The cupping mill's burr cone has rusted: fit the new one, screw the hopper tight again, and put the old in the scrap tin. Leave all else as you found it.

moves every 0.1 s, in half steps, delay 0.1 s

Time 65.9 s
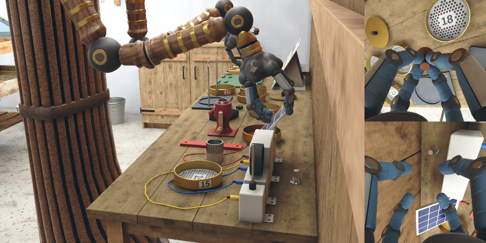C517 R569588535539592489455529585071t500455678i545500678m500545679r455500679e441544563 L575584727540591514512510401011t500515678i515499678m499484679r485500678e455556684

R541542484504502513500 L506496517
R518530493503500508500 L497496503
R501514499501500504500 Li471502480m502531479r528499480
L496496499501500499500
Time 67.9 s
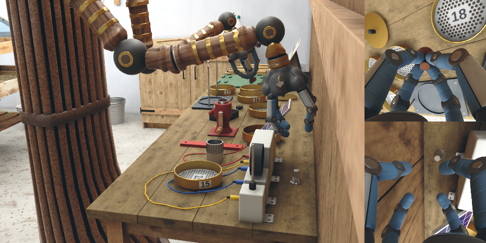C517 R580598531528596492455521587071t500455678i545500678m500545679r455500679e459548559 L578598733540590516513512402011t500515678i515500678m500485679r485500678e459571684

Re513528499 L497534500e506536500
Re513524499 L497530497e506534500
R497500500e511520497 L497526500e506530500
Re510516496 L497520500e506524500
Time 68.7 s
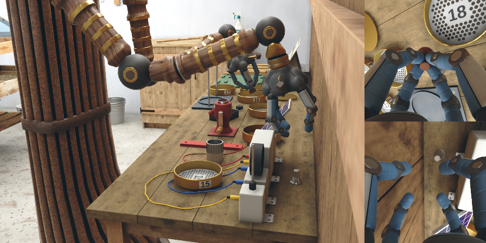C517 R580598531528596492455521587071t500455678i545500678m500545679r455500679e461559558 L578611732541590516513512402011t500515678i515500678m500485679r485500678e459583684

hold
hold
R497506497t500504500i497500500m500496500r504500500
R496510496t500509500i491500500m500491500r509500500
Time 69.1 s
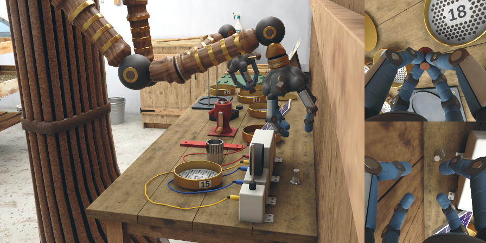C517 R580598531528596492455521587071t500455678i545500678m500545679r455500679e461559558 L578611733540590516513512402011t500515678i515500679m500485679r485500678e459583684

R496516496499500501500t500511500i489500500m500489500r511500500
R499518499500500503500t500511500i489500500m500489500r512500500
R499522499t500511500i489500500m500488500r512500500
R499524499501500504500t500510500i489500500m500489500r511500500
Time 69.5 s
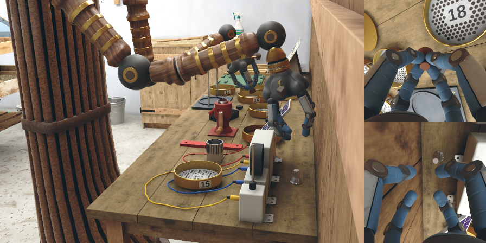C517 R580602531527596492455520587046t500468679i534500679m500534679r467500679e461559558 L578611732540590516513512402011t500515678i515500679m500485679r485500678e459583684

R497526500503500506500t500505498i492500497m500492497r508500497
R499526499501500504500t500501500i499500500m500498500r502500500
R499528499501500507500t500501500i499500500m500499500r501500500
R501528499503500508500t500508497i489500495m500489495r511500495
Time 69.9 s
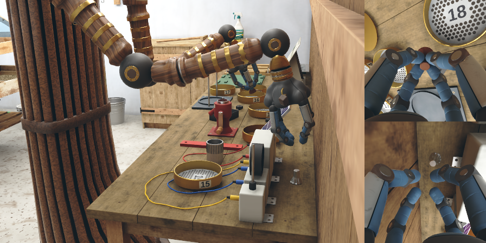C517 R580608531523597493454517587030t500475678i525500677m500525677r476500677e462558558 L578611732540590516513512402011t500515678i515500679m500485679r485500678e459583684

R501528499501500507500t500500501i500500501m500499501r501500501
R499532499501500507500t500501500i498500499m500497499r503500499
R499532499503500506500t500506497i491500496m500491496r509500496
R500530497503500506500t500500501i501500500m500500501r500500501
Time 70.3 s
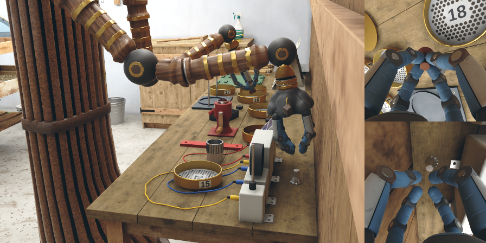C517 R580616531516599495453512587024t500477678i522500677m500521677r479500677e467553556 L578611732540590516513512402011t500515678i515500679m500485679r485500678e459583684

R499532499t500504499i495500498m500494498r506500498
R499530499t500495503i507500504m500508504r492500504
R497524500500500500500
R497518500
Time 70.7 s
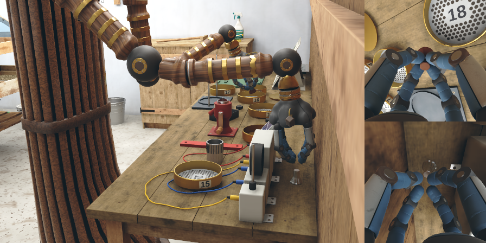C517 R581623530514599496453510587017t500481677i518500675m500517676r483500676e468552556 L578611732540590516513512402011t500515678i515500679m500485679r485500678e459583684

R497508500500500500500
R496502499t500499500i501500501 Lm503530480
hold
hold
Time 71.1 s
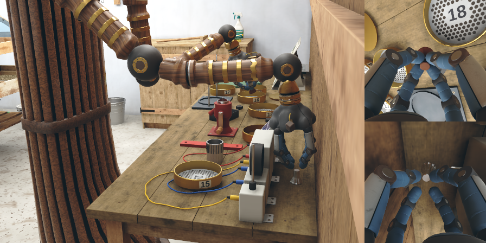C517 R581625530513599496453510587027t500476679i524500679m500523679r477500679e469552556 L578611733540590516513512402011t500515678i515500679m500485679r485500678e459583684

R497506500
R497516500501500501500
R497520500501500504500
R499520499501500504500
